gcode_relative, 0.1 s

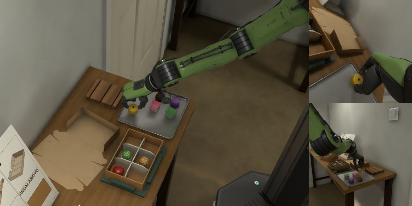R 478 -450 842, -10 -16 -98, 84 -55 0, 18, tips 15 23 124, 15 68 126, 7 44 68, -10 41 60. Base. Camera 1089 436 2074, -42 -52 -75, -83 54 8

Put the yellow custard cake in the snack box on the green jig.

G91 G1 X4.0 Y5.7 Z13.7 A-0.4 B0.1 C1.0 S3.4
